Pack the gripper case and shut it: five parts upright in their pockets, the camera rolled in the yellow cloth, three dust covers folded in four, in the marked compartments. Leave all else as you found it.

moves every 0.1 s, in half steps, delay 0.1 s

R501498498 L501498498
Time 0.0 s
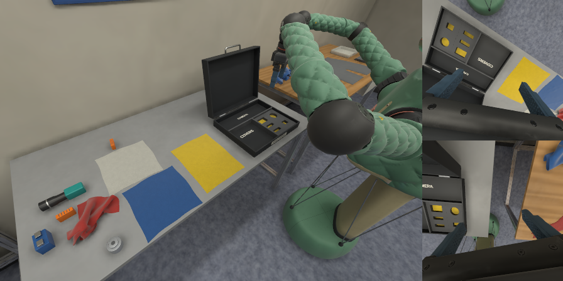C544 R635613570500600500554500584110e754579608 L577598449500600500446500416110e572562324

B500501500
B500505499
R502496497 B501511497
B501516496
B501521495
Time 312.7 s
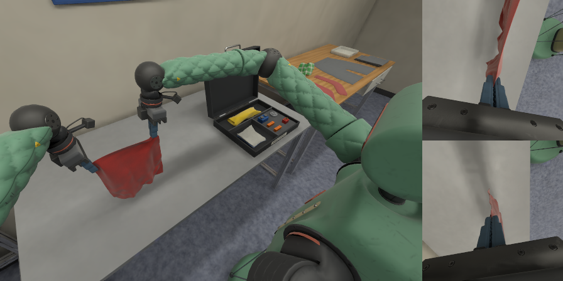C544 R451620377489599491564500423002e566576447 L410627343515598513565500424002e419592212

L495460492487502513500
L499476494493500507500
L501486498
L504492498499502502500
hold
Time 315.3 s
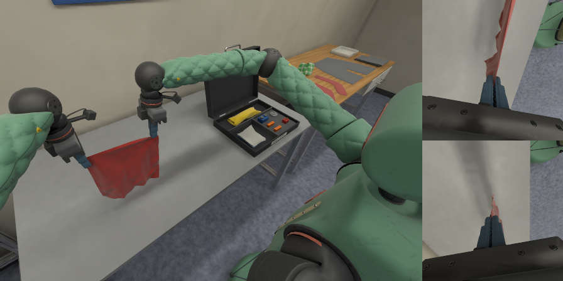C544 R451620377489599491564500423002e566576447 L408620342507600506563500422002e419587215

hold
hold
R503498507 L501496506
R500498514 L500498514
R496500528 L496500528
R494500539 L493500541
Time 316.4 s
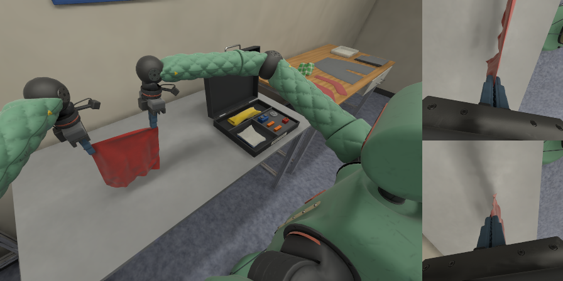C544 R447622395489599491564500423002e568580450 L404622360508600506563500422002e415582231

R487502556 L487502556
R488502559 L487502561e491484573
R488502562 L488500562
R488500562 L488500559500500500500
R489502557 L489502557
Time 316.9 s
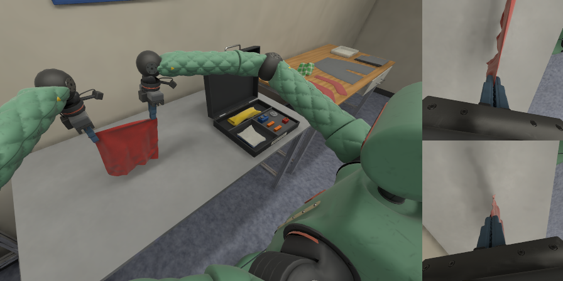C544 R443623409490599491564500423002e570582451 L400623374508599506563500422002e414578243

R487502556 L486502558503500499500
R488502559 L487502561
R488502559e482510491 L488502559e499496575
R488502562 L488500559e502492578
R488500559 L489498557
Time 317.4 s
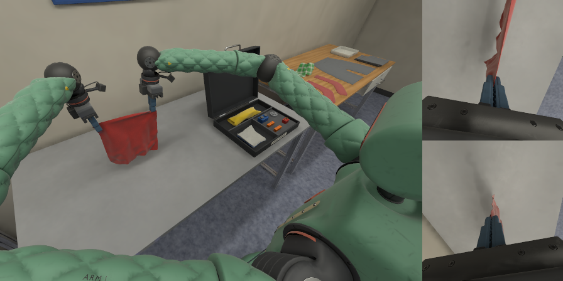C544 R439625427490599491564500423002e570583452 L395625391509599507563500422002e414576262

R488502559501500498500 L488500559
R489504557 L488502559501500498500
R488502559 L486504558
R490502560 L488502559
R491506554 L491506554
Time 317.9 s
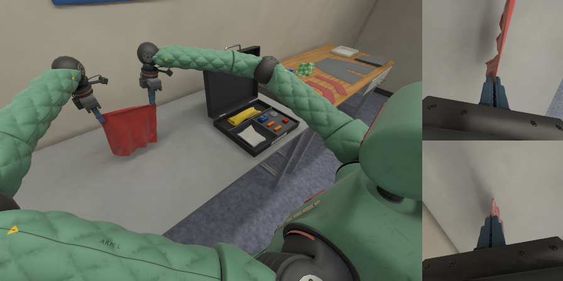C544 R435626441491599491564499423002e567585451 L392626405510599507563499422002e414576275

R502520530 L502518530502500501500
R513532502503500502500 L512532500503498502500
R522534481507500504500 L520534480505500503500e493518488
R526528471508500505500 L526526471507500507500
R527526470507500507500 L528522468509500508500
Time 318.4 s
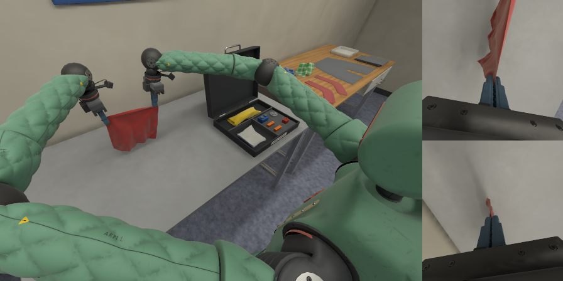C544 R436633444489599495564503423002e569588453 L393633408509599509563502423002e414578279

R529526471507500507500 L528526468510500507500
R527526473507500507500 L526528471508500505500
R527528470507498507500 L526528471507500507500
R529526471507498507500 L527526473507500507500
R529526471508500505500 L529526471510500507500
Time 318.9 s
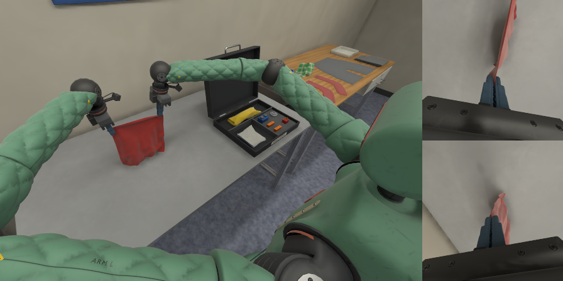C544 R444642435481598502563514424002e579590458 L400642400501598518563513423002e412582263

R529528471508500505500 L528528468510500507500
R527530470507500507500 L527528470507500507500e498516475
R526530471507500507500 L526528471507500507500e498514477
R526530474508500505500 L526528474508500505500
R526530471508500505500 L526530471508500505500
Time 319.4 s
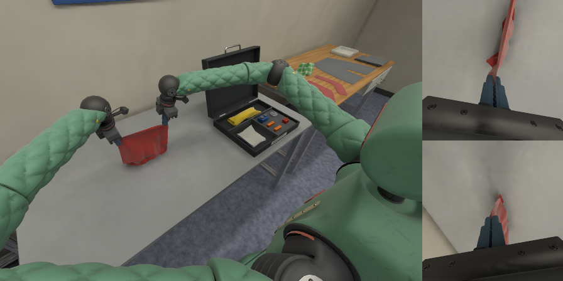C544 R450650428476597510562523425002e584592461 L407650392495596526562523425002e411586251

R526530471507500507500 L524530470507500507500
R526530471507500507500 L526528471507500507500
R526530474507500507500e505508503 L526528471507500507500
R527530473508500505500e499512502 L527528473508500505500
R526526471508500505500e501514503 L526528471508500505500
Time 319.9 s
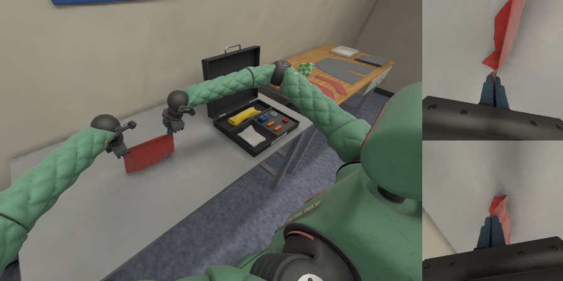C544 R456658421470594517560532427002e587593463 L413658385489594533560532427002e412591241

R526530471507500507500 L526530471507500507500
R526530471507500507500 L524530470507500507500
R526530471509500508500 L526528471507500507500
R526528471510500507500 L526528471510500507500e503518473
R527528473510500507500 L527528473510500507500
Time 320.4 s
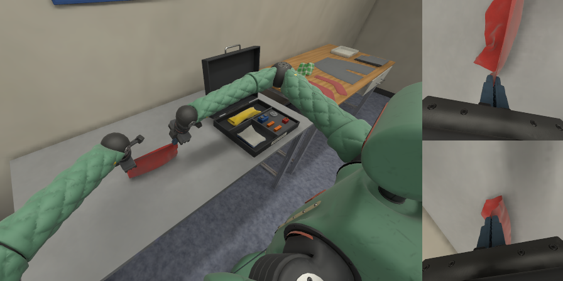C544 R462667413464590524558541430002e589596464 L419667378483590540558541430002e413596232

R526526471511500509500 L526528471509500508500
R525528473511500509500 L526528471511500509500
R525530473509500508500 L526528471511500509500
R526528471509500508500 L525528473509500508500
R527528473511500509500e488518497 L525528473509500508500
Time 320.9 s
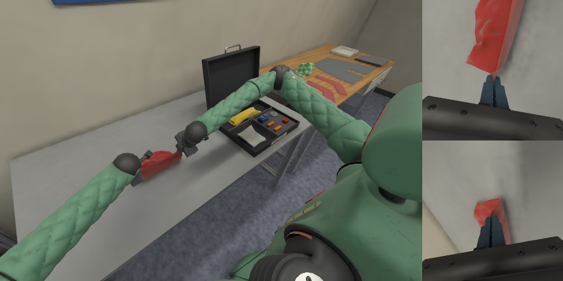C544 R468675406458585532554552434002e588600464 L425675370477585548554552434002e414602223

R527528473512500508500e483514494 L526528471509500508500
R526526471512500508500 L526526471511500509500e505518477
R526528471509500508500 L526526471512500508500
R526526471509500508500 L529524471512502508500
R529528471509500508500 L528528468509500508500
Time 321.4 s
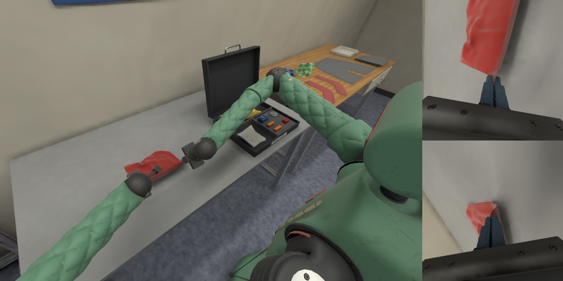C544 R474683398451578539550562439002e585604463 L431683363471578556550562439002e417608214

R526520471511500509500 L526520471509500508500
R518512480 L518512480
R507502493
hold
hold
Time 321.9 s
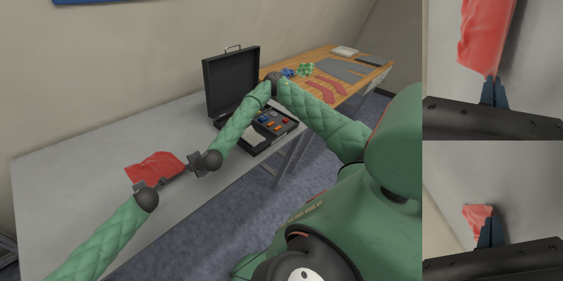C544 R477686394448574542548566442002e583607462 L434686359468575559548566442002e418611210

hold
L503496499
hold
R501498498
hold
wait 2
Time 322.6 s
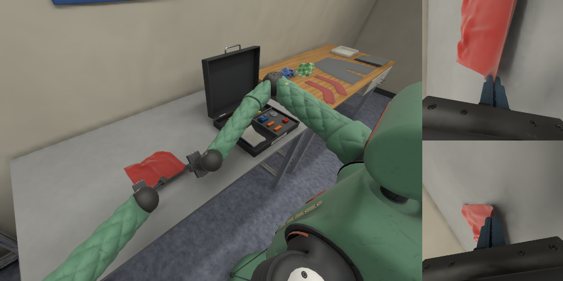C544 R477687394448574542548566442002e583607462 L434686359468575558548566442002e418611210

R513506487505500503500 L513506487504500505500
R524516475507500507500 L525516473507500507500
R528516468507500507500 L528518468507500507500
R526510471 L526510471505500503500
R519504481503500502500 L519504479
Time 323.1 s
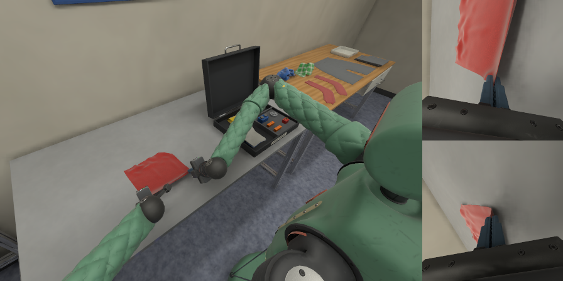C544 R482690389446571546545570445002e580611461 L439690353465571562545570445002e420614205

R513502487 L513500487
L508500495
R504498498
hold
L503496499
R503498499500500500517 L503496499502500501516
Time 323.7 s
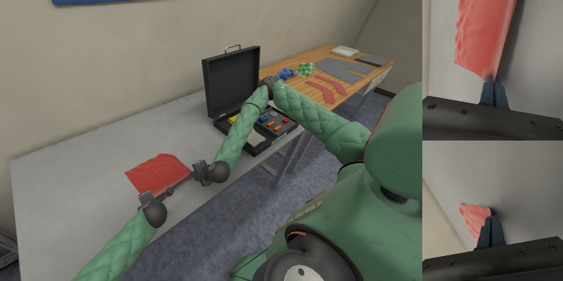C544 R483690387445570546545571446002e579612461 L440690352466571562545570445002e421614203

hold
hold
hold
hold
hold
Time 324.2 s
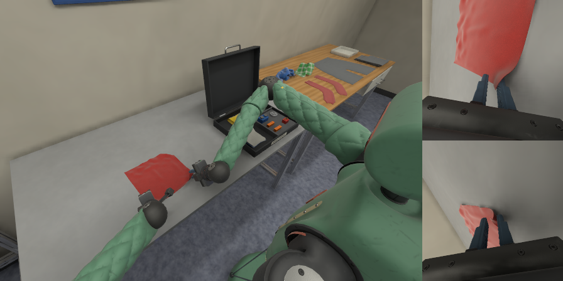C544 R483690387446570546545571446019e579612461 L440690352465570562545571446018e421615203

R506496494498500499500 L506496494497500498500
R511494490495500497500 L511494490493500496500
R518494480490500493500e503496502 L519492481491502492500e497496505
R522492476485500490503 L522490476487502487504e504492491
R521480475479498484500 L521480475482500484500
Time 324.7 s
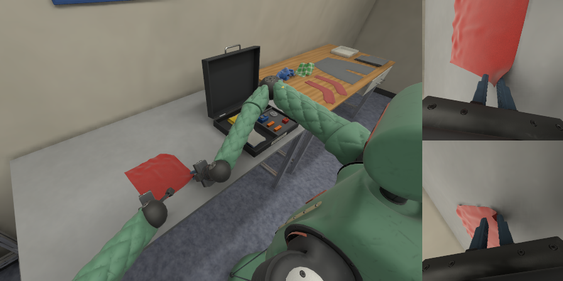C544 R486690384449575541548565441019e580611461 L443690348470576558548564441019e422614201

R516466482476498482509 L515466481477500480509
R510456492473500480500 L510456492475500479500
R503448502472500477503 L502448501474500478500
R491450513474500478500 L493450514474500478500
R482458524478500483500 L481458526477500480503e476462559
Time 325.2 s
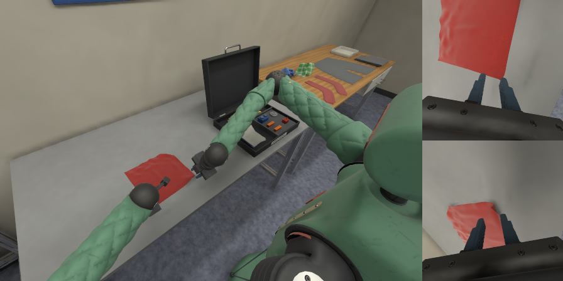C544 R487679383464591521559540429031e588605464 L444679347486591539558540429028e420608205

R473470535483500486500 L474468536481502485500
R468476541484500487500 L468474541484502487500
R467482543486500489500 L467482543486500489500
R464482544488500490503e498500499 L464482544488500490500
R464480544488500490500 L466480545488500490500e481474573
